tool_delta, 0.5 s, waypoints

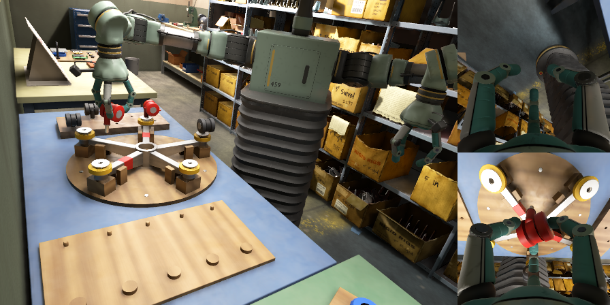R -298 314 875, 0 100 3, -11 -3 99, 51, tips 0 -33 146, 28 17 146, -30 17 146. L 506 303 747, 0 100 0, -93 0 -37, 52, tips 0 34 147, 29 -17 147, -30 -17 147. Base. Camera 523, 5 42 91, 99 -12 0

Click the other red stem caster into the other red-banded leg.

R494397519500500512485t500528488i466481480m534477480 L500500500500500500499t500500500i500500500m500500500 B500500500
